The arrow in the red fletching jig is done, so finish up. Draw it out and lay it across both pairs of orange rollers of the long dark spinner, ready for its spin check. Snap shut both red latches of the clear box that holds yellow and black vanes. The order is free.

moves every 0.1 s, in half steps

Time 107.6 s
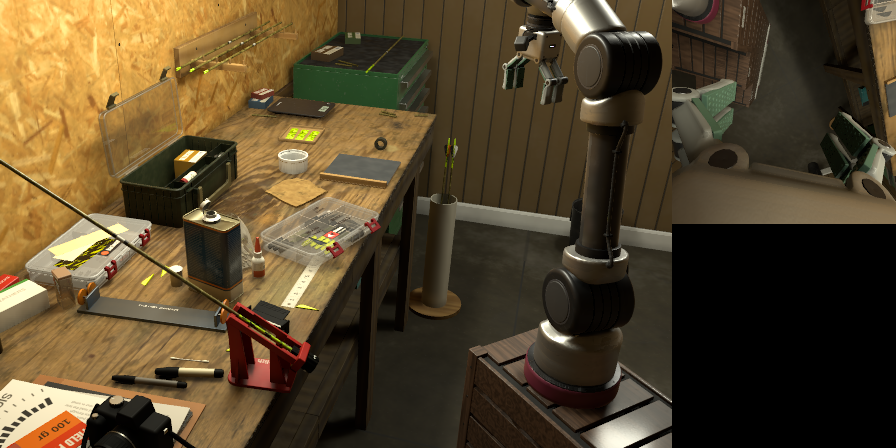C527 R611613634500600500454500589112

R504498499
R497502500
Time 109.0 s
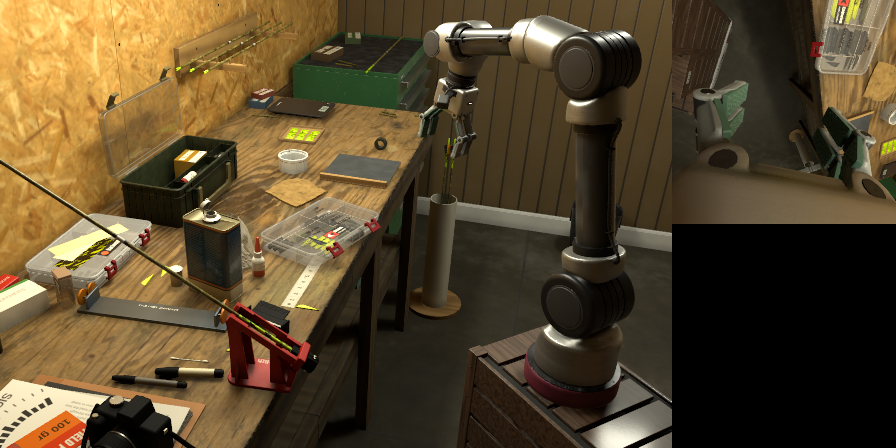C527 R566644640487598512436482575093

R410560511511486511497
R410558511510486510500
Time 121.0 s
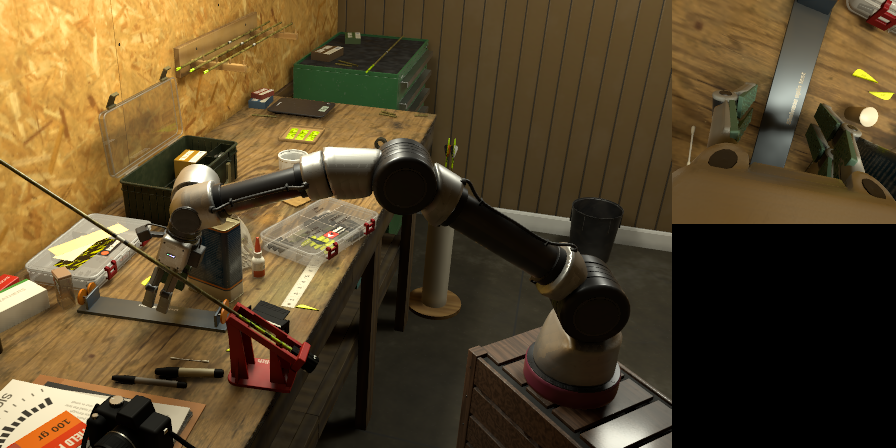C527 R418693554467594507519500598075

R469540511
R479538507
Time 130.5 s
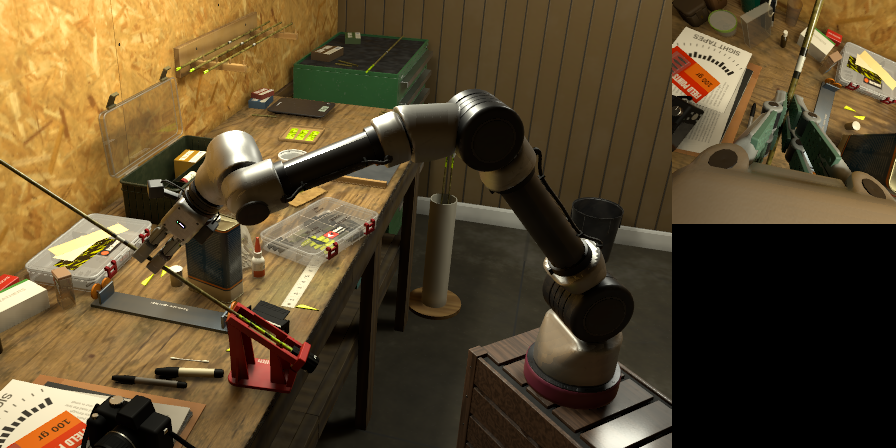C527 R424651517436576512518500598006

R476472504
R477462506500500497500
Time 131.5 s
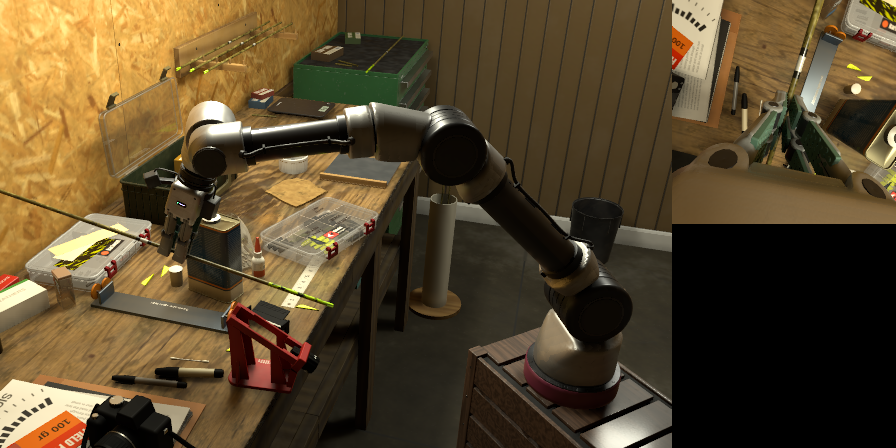C527 R432658534470595507525501597006

R523576579494506475500
R516574578496504479500
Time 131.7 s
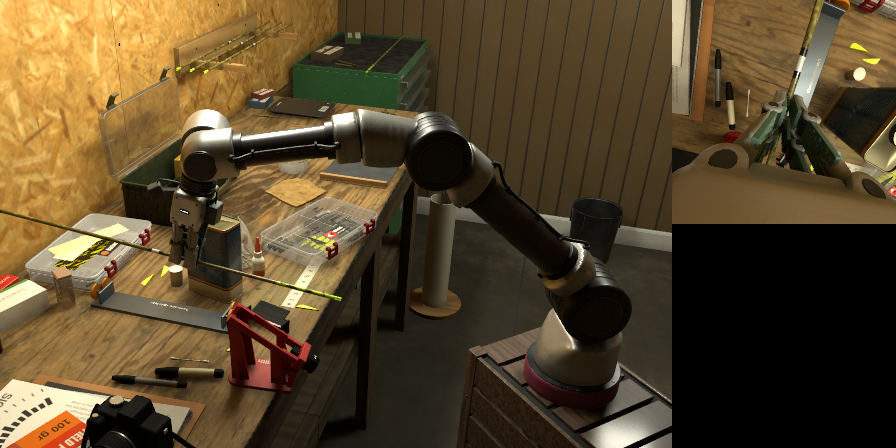C527 R434666542479598505528501596006

R509574562497502486500
R504570544500502492500
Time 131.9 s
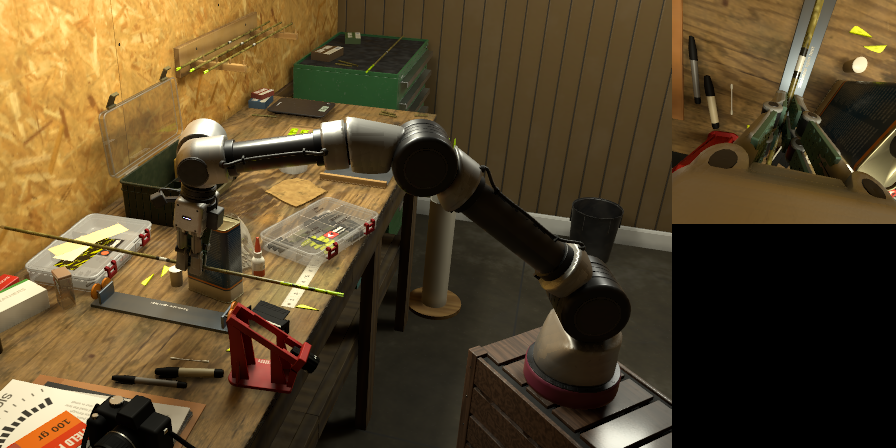C527 R434675549485599504528501596006

R500552523
R499536510
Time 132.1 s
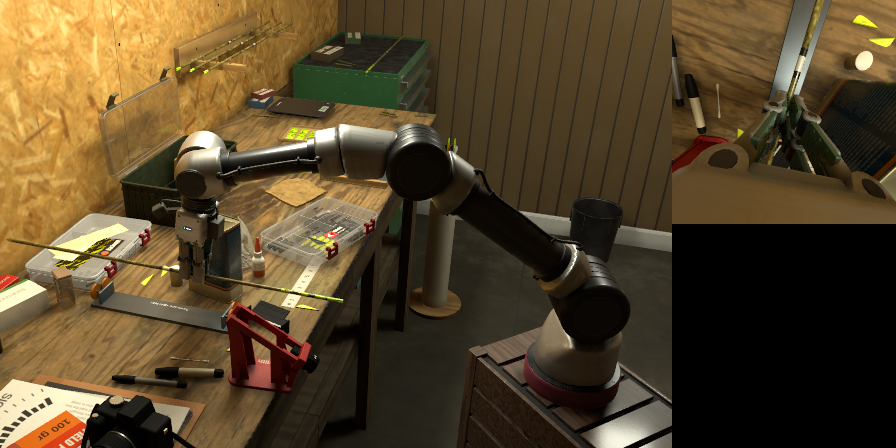C527 R434680552487599504529500596006

R501514501
hold
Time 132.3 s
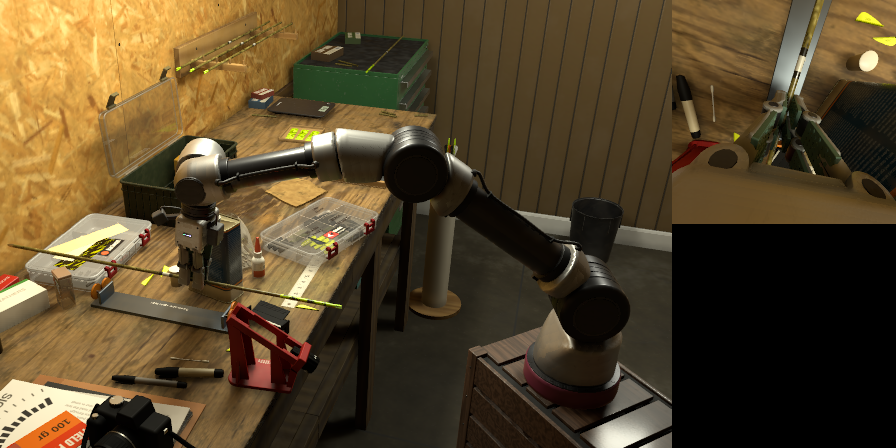C527 R434684553487599504529500596006

hold
R501496499
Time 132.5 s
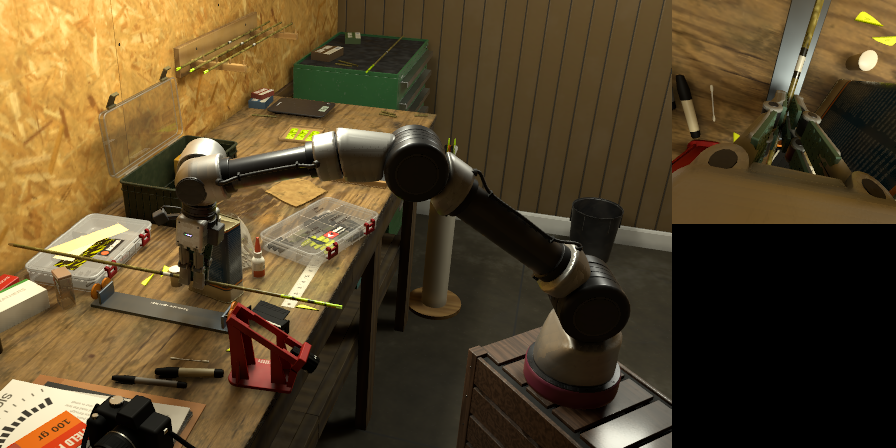C527 R434683553486599505529500596006

R501498499
R501502499499500499500
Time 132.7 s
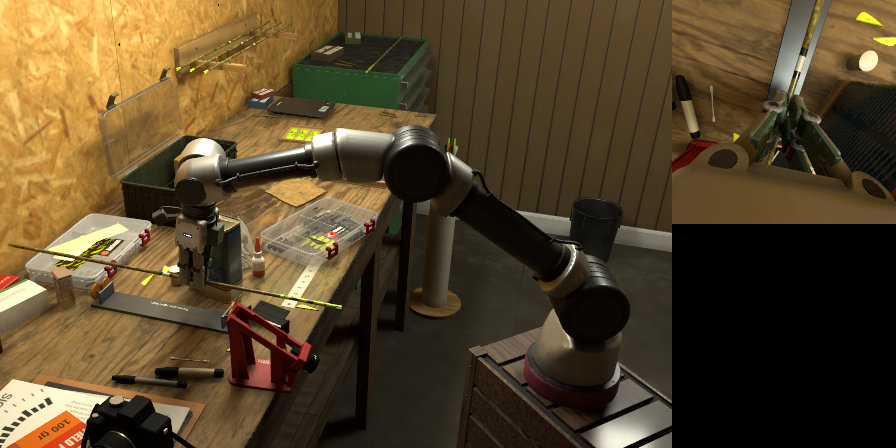C527 R434684553487599504529500596006

R503508497
R503520500
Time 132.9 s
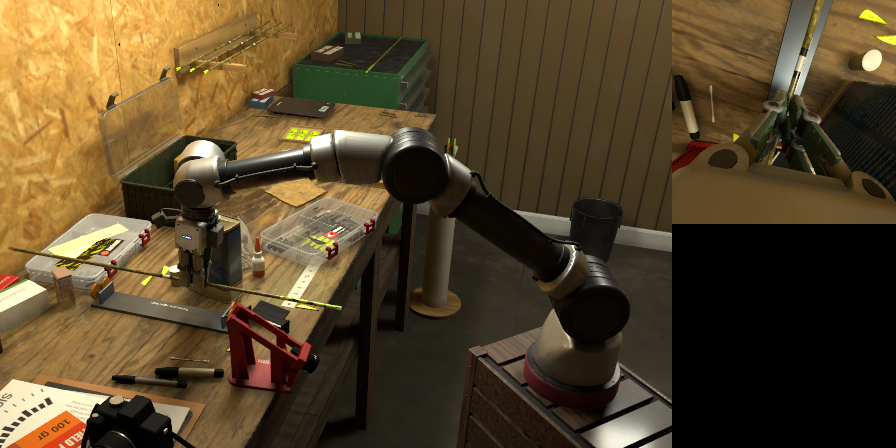C527 R434685553487599504529500596006

R503528500
R503532500
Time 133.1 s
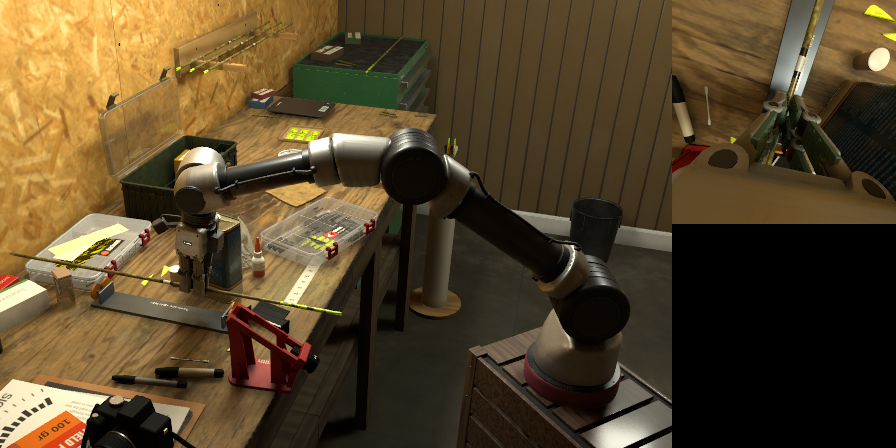C527 R434689553487599504529500596006

R503530497
R503524497
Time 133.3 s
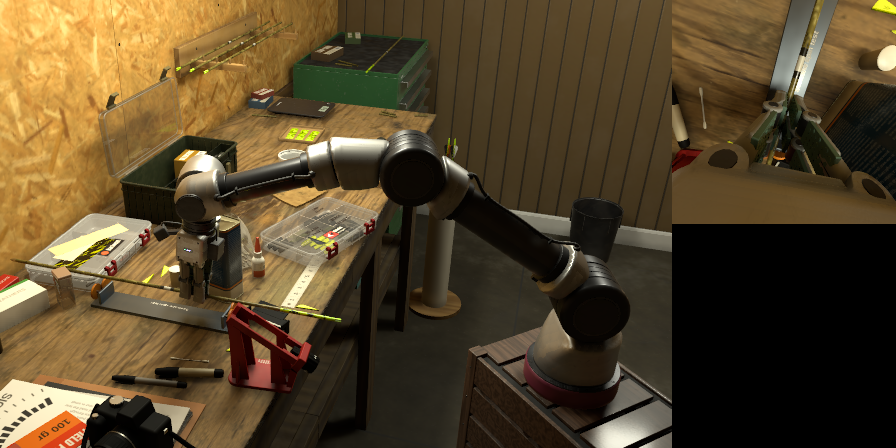C527 R434693552487599504529500596006

R504518499500500500529
R503510500
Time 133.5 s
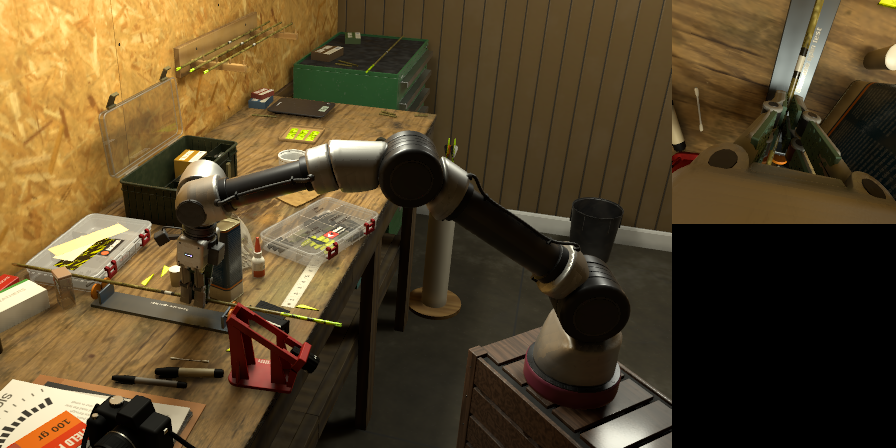C527 R434694552487599504529500596006

R503506500
R503502500
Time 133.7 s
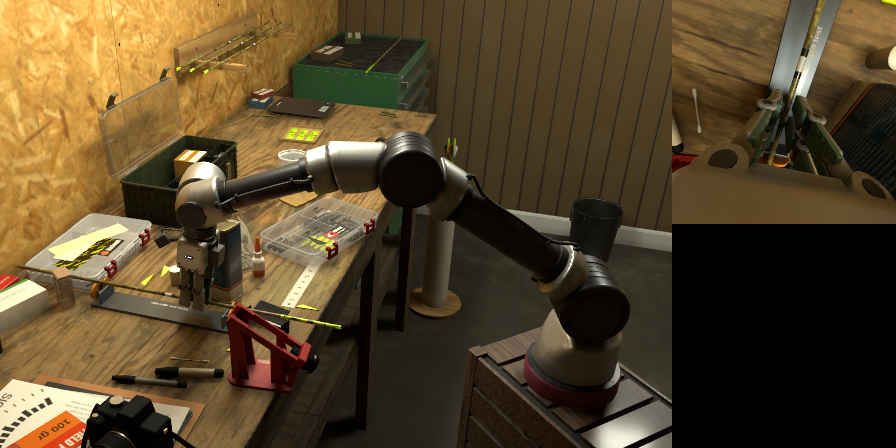C527 R434696553487599504529500596027

hold
hold
